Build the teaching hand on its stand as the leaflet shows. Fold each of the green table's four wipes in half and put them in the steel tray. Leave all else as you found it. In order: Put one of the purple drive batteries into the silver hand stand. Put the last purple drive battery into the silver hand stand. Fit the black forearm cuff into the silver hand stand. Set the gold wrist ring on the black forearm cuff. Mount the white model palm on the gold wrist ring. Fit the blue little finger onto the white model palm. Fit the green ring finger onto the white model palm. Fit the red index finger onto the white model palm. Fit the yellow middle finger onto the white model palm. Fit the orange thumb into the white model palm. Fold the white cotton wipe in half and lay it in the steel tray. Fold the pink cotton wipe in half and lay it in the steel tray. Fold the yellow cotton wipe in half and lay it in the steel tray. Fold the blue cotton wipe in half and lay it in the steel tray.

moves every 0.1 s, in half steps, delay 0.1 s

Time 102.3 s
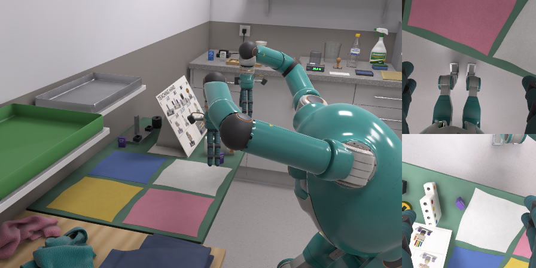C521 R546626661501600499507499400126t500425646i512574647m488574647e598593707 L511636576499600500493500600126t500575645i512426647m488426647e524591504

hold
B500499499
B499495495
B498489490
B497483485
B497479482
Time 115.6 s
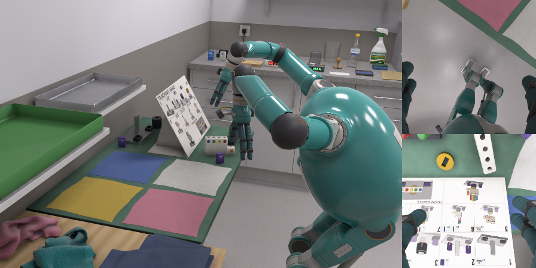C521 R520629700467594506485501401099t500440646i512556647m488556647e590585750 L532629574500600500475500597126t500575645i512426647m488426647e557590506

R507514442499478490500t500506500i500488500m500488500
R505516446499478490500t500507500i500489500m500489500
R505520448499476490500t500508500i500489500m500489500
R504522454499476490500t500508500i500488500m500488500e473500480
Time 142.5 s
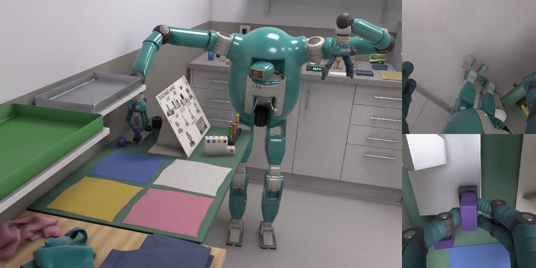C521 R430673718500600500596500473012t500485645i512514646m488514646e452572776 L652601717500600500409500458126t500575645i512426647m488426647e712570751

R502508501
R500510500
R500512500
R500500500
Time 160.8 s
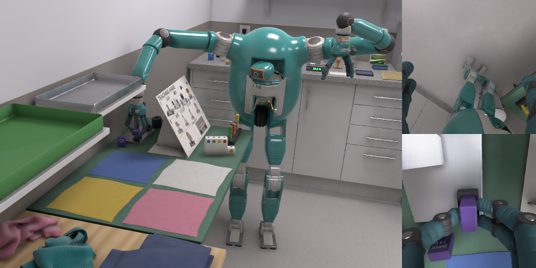C521 R430677718501600502597499474017t500483644i512516646m488517646e452575773 L652600717500600499409500458126t500575645i512426647m488426647e712570751

Rt500489500i500510500m500510500
Rt500490501i500509501
Ri500507501m500507501
Rt500497501
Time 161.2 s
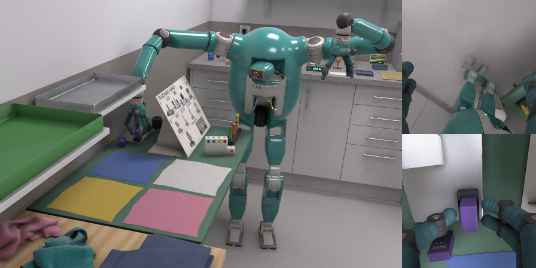C521 R430678718501600502597499474035t500473645i512525646m488525646e452576773 L652600717500600499409500458126t500575645i512426647m488426647e712570751

Rt500498500i500502500m500502500
hold
Rt500499500
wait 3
R500486500t500498500i500502500m500502500
R500470500
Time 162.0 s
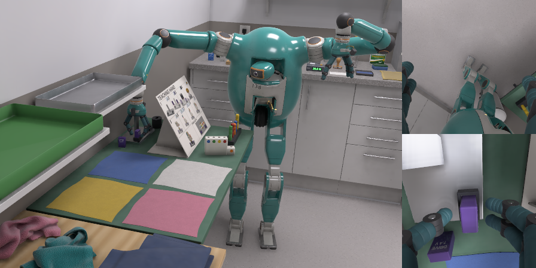C521 R430678718501600502597499474040t500471645i512528646m488528646e452575774 L652600717500600499409500458126t500575645i512426647m488426647e712570751

R501454498499502502500
R501450498498504503500
R498462496497514501500
R494480494498524499500
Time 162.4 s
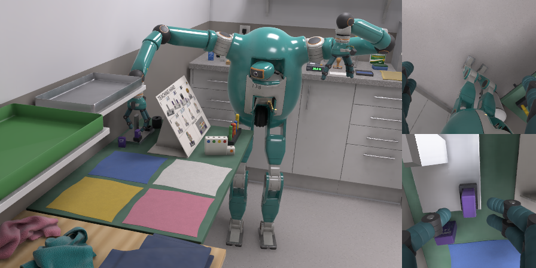C521 R430668718500600500596500471043t500469645i512529647m488530646e452570778 L652600717500600499409500458126t500575645i512426647m488426647e712570751

R494492491500530500500
R492494490500532500500
R489494488500532500500
R486496488500530500500
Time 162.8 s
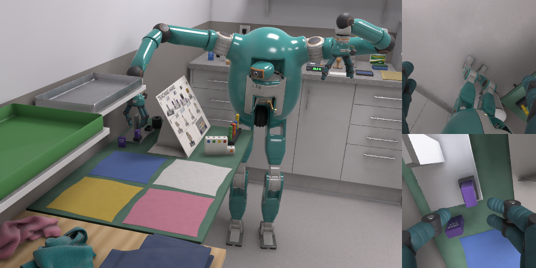C521 R428665716500600500587500450044t500469645i512530647m488530646e452570776 L652601717500600500409500458126t500575645i512426647m488426647e712570751

R484498487500530500500
R484498487500532500500
R484496487500532500500
R484498487500532500500e510504478
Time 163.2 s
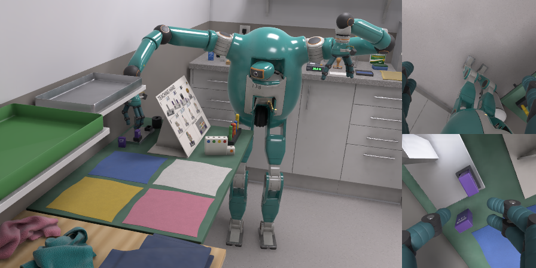C521 R425664713500600500573500431044t500469645i512530647m488530646e453572773 L652601717500600500409500458126t500575645i512426647m488426647e712570751

R484500487500530500500
R483498486500530500500
R485502490500532500500
R488500490500532500500
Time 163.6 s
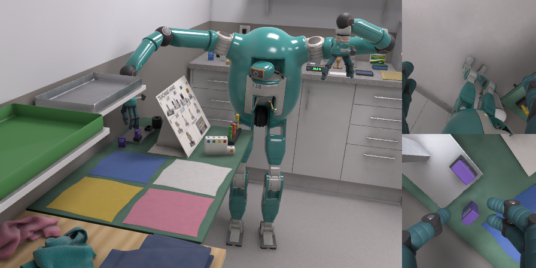C521 R421664710501600500555500416044t500469645i512530647m488530646e455574768 L652601717500600500409500458126t500575645i512426647m488426647e712570751

R489500491500530500500
R489502491499530502500
R491506492500532500500
R488506492500532500500
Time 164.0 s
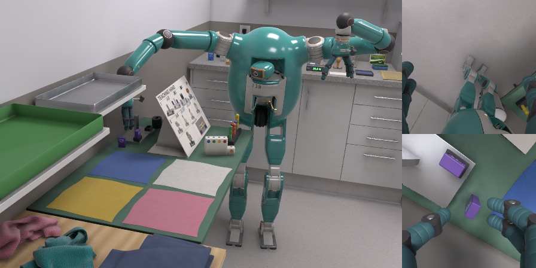C521 R419664708500600500533500406044t500469645i512530647m488530646e457576765 L652601717500600500409500458126t500575645i512426647m488426647e712570751

R489508491500530500500
R489508491500530500500
R491510492500530500500
R490508493499530502500
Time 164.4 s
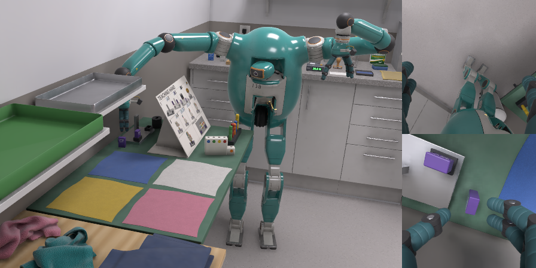C521 R416666706501600500510500401044t500469645i512530647m488530646e458581761 L652601717500600500409500458126t500575645i512426647m488426647e712570751

R492508495500528500500
R493508496500524500500
R496508495500518500500
R497506498500512500500
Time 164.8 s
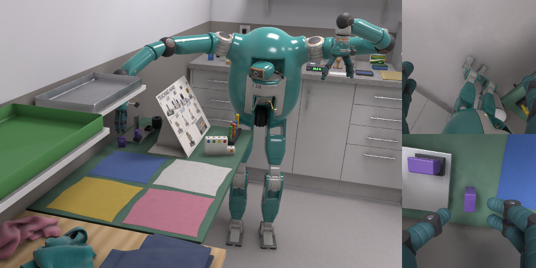C521 R415668705501600500490500400044t500469645i512530647m488530646e460585759 L652601717500600500409500458126t500575645i512426647m488426647e712570751

R498502499500506500500
hold
hold
hold
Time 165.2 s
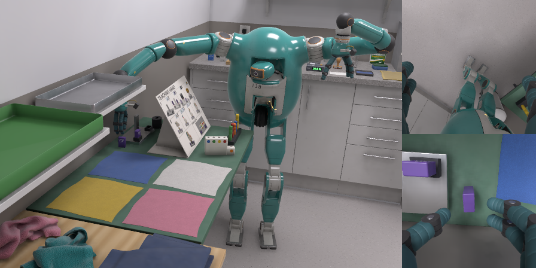C521 R414668705501600500486500401044t500469645i512530647m488530646e460585758 L652601717500600500409500458126t500575645i512426647m488426647e712570751

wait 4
R498502499t500505500i500495500m500495500
R498508499
R500514500t500505500i500495500m500495500
R499518502t500507498i500495499m500495499
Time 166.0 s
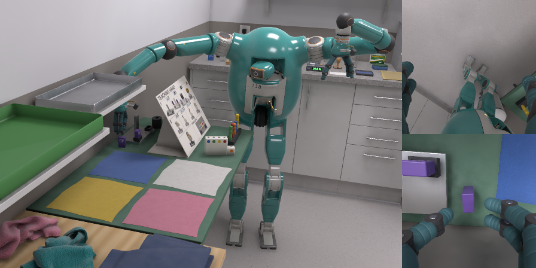C521 R414670705501600500486500401034t500474645i512525646m488525646e461587758 L652601717500600500409500458126t500575645i512426647m488426647e712570751

R499522502t500501500i500499500m500499500
R500526500
R500526500
R499526502501502503500
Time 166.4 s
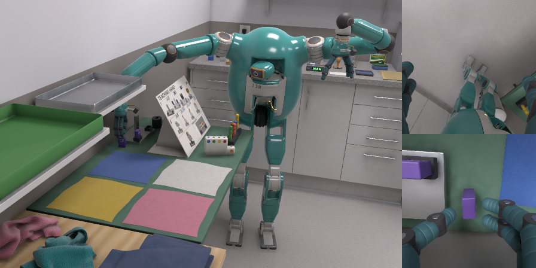C521 R414675705501600500486500401031t500475645i512524646m488524646e462592757 L652601717500600500409500458126t500575645i512426647m488426647e712570751

R500524500
R500520500500500500500
R497514501
R498510499
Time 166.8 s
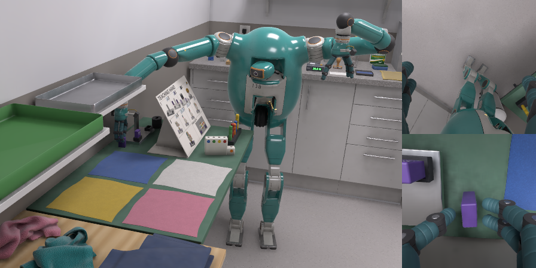C521 R414679705500600500486500401032t500475645i512524646m488524646e463596756 L652601717500600500409500458126t500575645i512426647m488426647e712570751

hold
hold
R500500500
Rt500505500i500495500m500496500
hold
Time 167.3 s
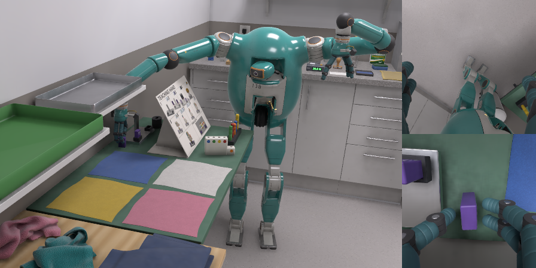C521 R414680705500600500486500401030t500476645i512523646m488523646e463597755 L652601717500600500409500458126t500575645i512426647m488426647e712570751

Rm500496500
Rt500505500i500495500m500496500
Ri500495500m500496500
Rt500504500m500496500
